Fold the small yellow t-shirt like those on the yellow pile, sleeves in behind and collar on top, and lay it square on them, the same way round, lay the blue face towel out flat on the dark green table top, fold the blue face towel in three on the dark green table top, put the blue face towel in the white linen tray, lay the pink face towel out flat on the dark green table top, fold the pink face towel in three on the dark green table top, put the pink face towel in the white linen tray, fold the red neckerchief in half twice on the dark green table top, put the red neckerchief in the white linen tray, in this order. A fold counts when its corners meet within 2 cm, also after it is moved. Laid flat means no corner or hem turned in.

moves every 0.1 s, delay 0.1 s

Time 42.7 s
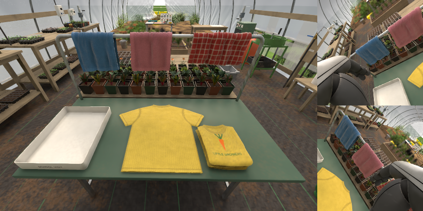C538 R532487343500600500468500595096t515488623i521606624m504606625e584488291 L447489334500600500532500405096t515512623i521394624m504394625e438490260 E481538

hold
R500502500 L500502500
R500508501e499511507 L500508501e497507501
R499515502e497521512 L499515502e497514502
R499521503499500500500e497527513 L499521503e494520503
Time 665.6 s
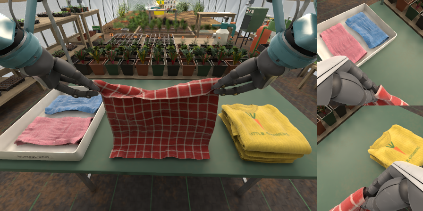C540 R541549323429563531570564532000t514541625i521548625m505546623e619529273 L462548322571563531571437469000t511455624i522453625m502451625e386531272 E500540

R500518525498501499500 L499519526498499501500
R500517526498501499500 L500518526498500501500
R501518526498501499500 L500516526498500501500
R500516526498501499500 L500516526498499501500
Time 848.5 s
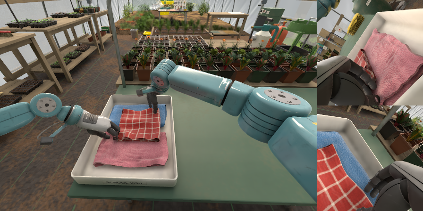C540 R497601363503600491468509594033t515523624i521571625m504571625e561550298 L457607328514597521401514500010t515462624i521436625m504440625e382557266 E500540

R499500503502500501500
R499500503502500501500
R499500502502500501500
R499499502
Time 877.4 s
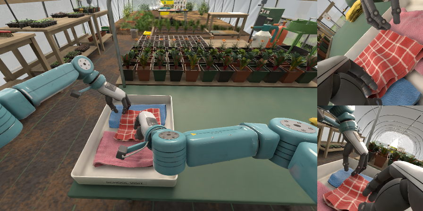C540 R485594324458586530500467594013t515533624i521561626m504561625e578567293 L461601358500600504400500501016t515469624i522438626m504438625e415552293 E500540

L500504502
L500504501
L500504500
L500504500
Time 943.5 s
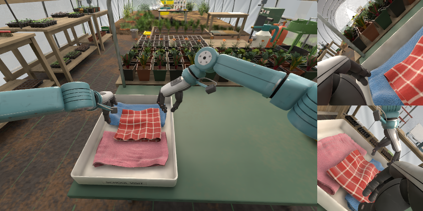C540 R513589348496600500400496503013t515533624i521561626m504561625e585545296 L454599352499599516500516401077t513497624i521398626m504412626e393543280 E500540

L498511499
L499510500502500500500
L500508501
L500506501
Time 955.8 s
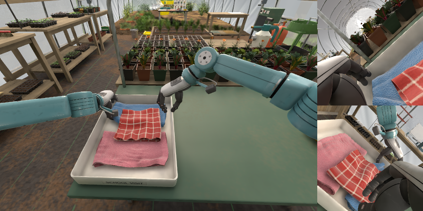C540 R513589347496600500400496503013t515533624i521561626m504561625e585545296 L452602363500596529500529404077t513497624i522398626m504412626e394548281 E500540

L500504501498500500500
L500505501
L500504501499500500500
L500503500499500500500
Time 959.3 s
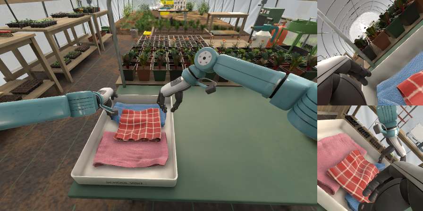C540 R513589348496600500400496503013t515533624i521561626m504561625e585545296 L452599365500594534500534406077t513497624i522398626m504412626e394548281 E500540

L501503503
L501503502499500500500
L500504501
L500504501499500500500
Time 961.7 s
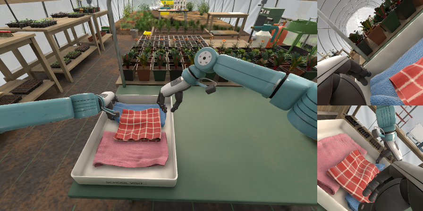C540 R513589348496600500400496503013t515533624i521561626m504561625e585545296 L452605364500596529501529404076t513497624i522398626m504412626e395550282 E500540

L500501497499500500500e499496500
L500501496
L500500496499500500500
L499501496
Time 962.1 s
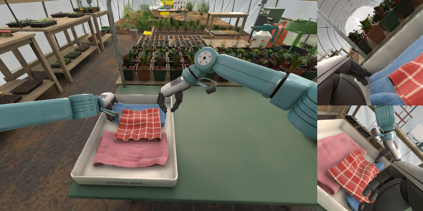C540 R513589347496600500400496503013t515533624i521561626m504561625e585545296 L452605362500596528500528404077t513497624i522398626m504412626e395548281 E500540

L499501497499500500500
L499501497
L499500498499500501500
L499500498
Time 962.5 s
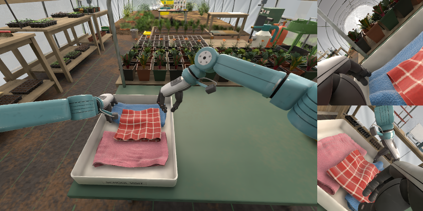C540 R513589348496600500400496503013t515533624i521561626m504561625e585545296 L451605361500596527501527404077t513497624i522398626m504412626e394548280 E500540

hold
hold
hold
L501499500
L501498501501500499500
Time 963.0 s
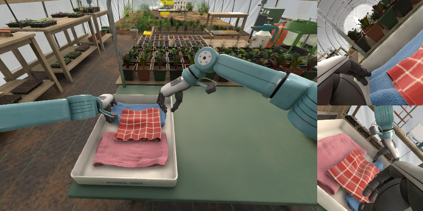C540 R513589348496600500400496503013t515533624i521561626m504561625e585545296 L451605360499596526500526404077t513497624i522398626m504412626e394548280 E500540

L502497501502500499500
L502497501503500500500
L502496500503501500500
L502496500503501500500
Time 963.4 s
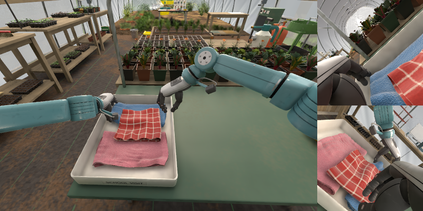C540 R513589348496600500400496503013t515533624i521561626m504561625e585545296 L452604361500596529500529404077t513497624i522398626m504412626e394548280 E500540

L501496501502500500500
L501496501502500500500
L501495501502500500500
L501495500502500500500
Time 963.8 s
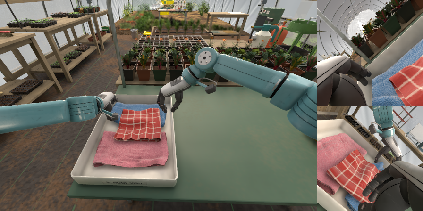C540 R513589347496600500400496503013t515533624i521561626m504561625e585545296 L452602361500594533500533406077t513497624i522398626m504412626e394549280 E500540

L501495500502500500500
L501495500502500500500
L501496501502500500500
L501496501502500500500
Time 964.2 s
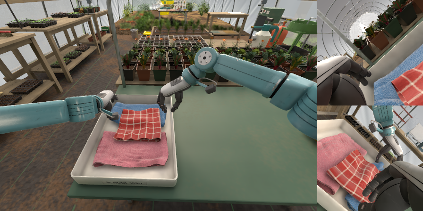C540 R513589348496600500400496503013t515533624i521561626m504561625e585545296 L453600361500594535500535406077t513497624i522398626m504412626e393549280 E500540

hold
L500498500501500500500
hold
hold
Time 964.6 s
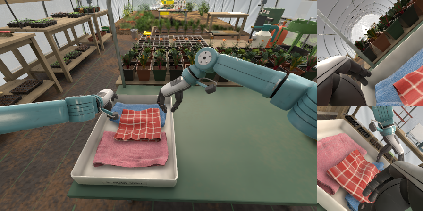C540 R513589348496600500400496503013t515533624i521561626m504561625e585545296 L453599361500593537500537407077t513497624i522398626m504412626e393549280 E500540

hold
Lm500513499
Li500505501
Lm500510500
Li500504501
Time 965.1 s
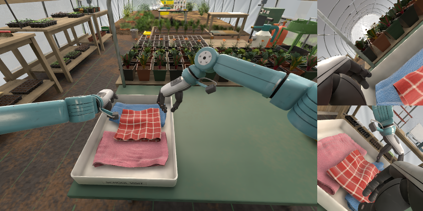C540 R513589348496600500400496503013t515533624i521561626m504561625e585545296 L453599361500593537500537407069t513497624i522403627m504423625e393549280 E500540

hold
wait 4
L500501500499500500500
L500502500
L500503500498500500500
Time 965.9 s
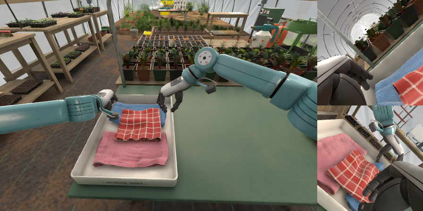C540 R513589348496600500400496503013t515533624i521561626m504561625e585545296 L453599361500593537500537407066t513497624i522407628m504424626e393549280 E500540

L500503500497499500500
hold
L500500500500500500500
hold
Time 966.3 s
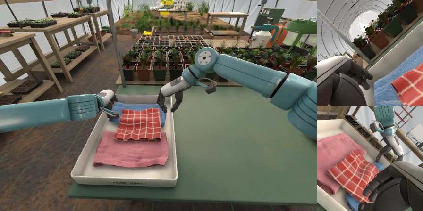C540 R513589348496600500400496503013t515533624i521561626m504561625e585545296 L453600361500594534500534406066t513497624i522407628m504424626e394548280 E500540

hold
L499501500t502493501i500494498m500501500
Lt502488501i500500498
L499501500t502488500i500501498
L499501500t501490500i500503498
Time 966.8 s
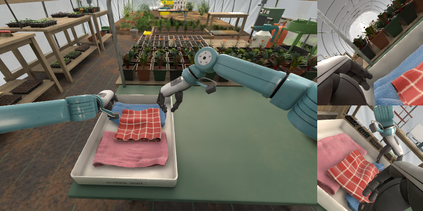C540 R513589348496600500400496503013t515533624i521561626m504561625e585545296 L453600361500594534500534406058t515489625i521407627m504425625e394549280 E500540

L499501500t500497500i500506499
L499501500t500497500i500509500
Lt500497500i500511500
L500501499i500510500
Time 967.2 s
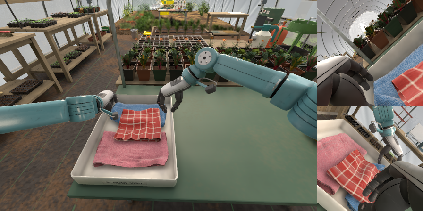C540 R513589348496600500400496503013t515533624i521561626m504561625e585545296 L452601361500594534500534406048t515483625i521415626m504425625e393549280 E500540

Lt500500499i500501500m500501500
L500501500t500494499i500501499m500505499
Lt500499500i500503500m499500500
L500501500t500498500i500504500m500501500
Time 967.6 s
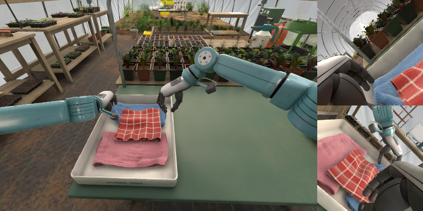C540 R513589348496600500400496503013t515533624i521561626m504561625e585545296 L452601361500594534500534406040t515479624i521420625m504428625e393549280 E500540

Lt500502500i500505500m500498500
hold
hold
Lm500499500
hold
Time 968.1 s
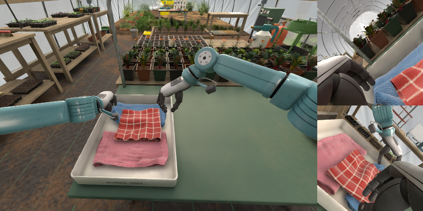C540 R513589348496600500400496503013t515533624i521561626m504561625e585545296 L452601361500594534500534406039t515480624i521426625m504426625e393549280 E500540

hold
L500501500
L500503500499500500500
L500504501498500499500
L500504501
L500503500499500499500
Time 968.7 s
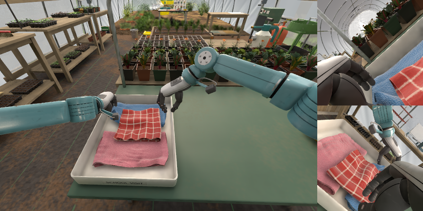C540 R513589348496600500400496503013t515533624i521561626m504561625e585545296 L452602361501594533501533406039t515480624i521426625m504426625e393549280 E500540

L499504500499500499500
L499504501498500499500e501497501
L499505501498500499500t500501501
L500504501498500499500
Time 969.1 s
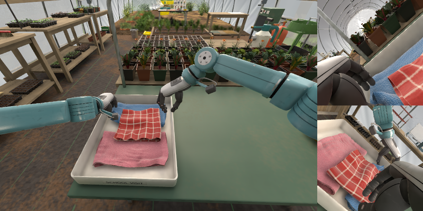C540 R514589348496600500400496503013t515533624i521561626m504561625e585545296 L452604361502595531501531405039t515480624i521426625m504426625e394549280 E500540

L500505501497500499500
L500504501496499499500
L499504502495499499500t500502500
L499504502494499499500
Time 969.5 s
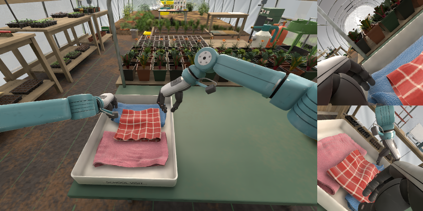C540 R513589348496600500400496503013t515533624i521561626m504561625e585545296 L452605362503596526502526403039t515480625i521426625m504426625e394549281 E500540

L499504502494499499500
L499504501493498498500
L499504501493498498500t500503500
L500504502494499499500
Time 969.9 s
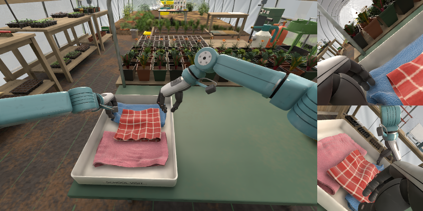C540 R513589348496600500400496503013t515533624i521561626m504561625e585545296 L452606362506598517505516401039t515480624i521426625m504426625e396547282 E500540

L500503502494499499500
L500503501494499499500
L499503501495499499500
L499503501497499499500
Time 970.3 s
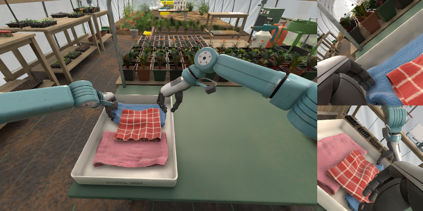C540 R513589348496600500400496503013t515533624i521561626m504561625e585545296 L452607362507599508506508400041t515481624i521426625m504426625e397546283 E500540

L500503500498499500500
hold
L500502500
Lt500500501i499499500
hold
Lt500502500i500501500
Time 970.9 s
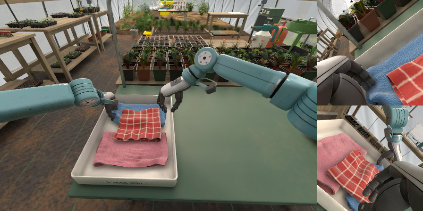C540 R513589348496600500400496503013t515533624i521561626m504561625e585545296 L452607362507600506507505400041t515482625i521426625m504426625e398546284 E500540

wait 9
L500502499
L500502498
L500502497
L500502497
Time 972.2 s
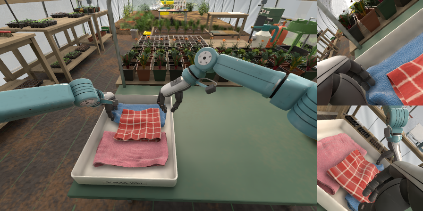C540 R513589348496600500400496503013t515533624i521561626m504561625e585545296 L452607362507600506507505400042t515483624i521426625m504426625e398546284 E500540

L500502497
L500502496
L500502496m500501500
L500502496
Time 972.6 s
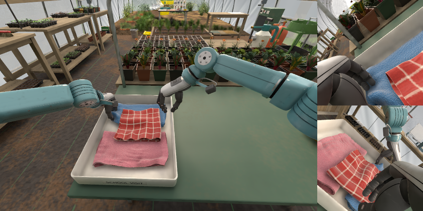C540 R513589348496600500400496503013t515533624i521561626m504561625e585545296 L452607361507600506507505400042t515483624i521426625m504425625e397546283 E500540

L500502497
L500502497
L500502497
hold
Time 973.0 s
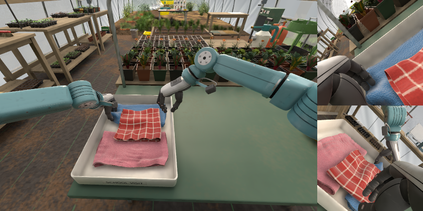C540 R513589348496600500400496503013t515533624i521561626m504561625e585545296 L452607360507600506507506400042t515483624i521426625m504426625e397546283 E500540

hold
hold
L500501499498500500500
L500501499497500499500e502495502
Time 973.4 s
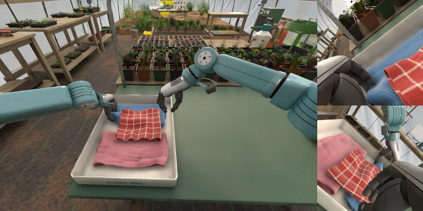C540 R513589348496600500400496503013t515533624i521561626m504561625e585545296 L452607359507600506507505400042t515483624i521426625m504426625e396546283 E500540

L500501500496501499500
L500500501495501500500
L500500501495501500500
L499500501495500499500
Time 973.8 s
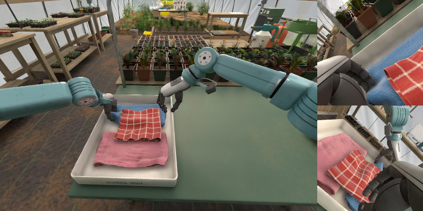C540 R513589348496600500400496503013t515533624i521561626m504561625e585545296 L452607359508600500506499400042t515484624i521426625m504426625e398544284 E500540

L499500501495500499500
L500500501494501500500
L500500501494501500500
L500500500495501499500
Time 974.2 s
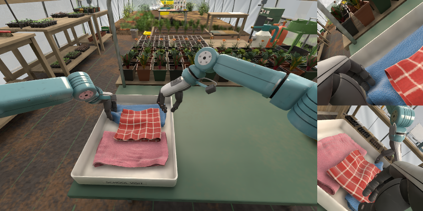C540 R513589348496600500400496503013t515533624i521561626m504561625e585545296 L451606359509599492505492400042t515484624i521426625m504426625e399544285 E500540

L500500500495501499500
L500500501495500500500
L500500501496500500500
hold
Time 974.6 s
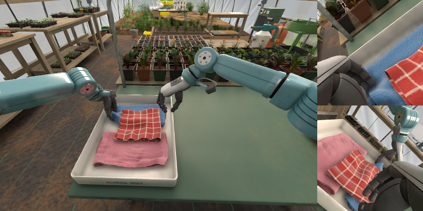C540 R513589348496600500400496503013t515533624i521561626m504561625e585545296 L451606359510598486505485401042t515484624i521427625m504427625e401543286 E500540

hold
hold
L500501500498500500500
L500501500496500500500
L500500501496500500500
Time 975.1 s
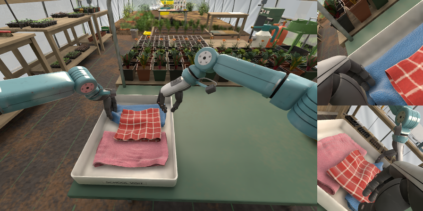C540 R513589348496600500400496503013t515533624i521561626m504561625e585545296 L451606359510598484504483401042t515484624i521427625m504427625e402543287 E500540

L500500501496501500500
L500500501496501499500
L500501500496500499500
L500501500
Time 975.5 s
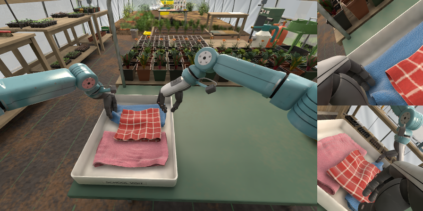C540 R513589348496600500400496503013t515533624i521561626m504561625e585545296 L451605360510597478504478403042t515484624i521427625m504427625e404543288 E500540

hold
hold
Lt501489500
hold
hold
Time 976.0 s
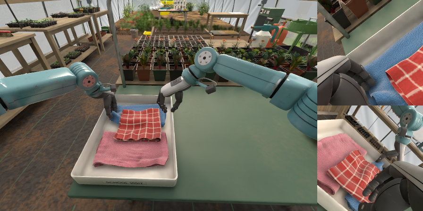C540 R513589348496600500400496503013t515533624i521561626m504561625e585545296 L451605360511597476504476403040t515482624i521427625m504427625e404543288 E500540

hold
hold
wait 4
Lt498517500
hold
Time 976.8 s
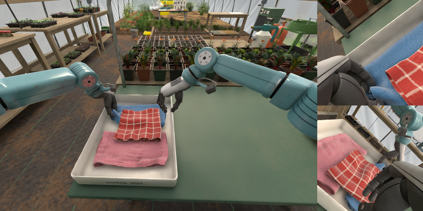C540 R513589348496600500400496503013t515533624i521561626m504561625e585545296 L451605360511597476504476403032t516473624i521427625m504427625e404543288 E500540

hold
hold
hold
Li500499500
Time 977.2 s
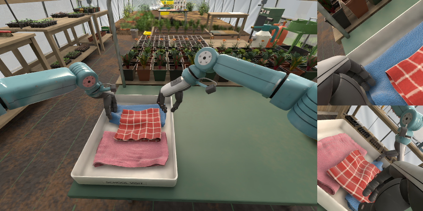C540 R513589348496600500400496503013t515533624i521561626m504561625e585545296 L451605360511597476504476403048t514490624i521427625m504427625e404543288 E500540

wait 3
L500499500
L500497500
L500495500501500501500
L500494500503500501500
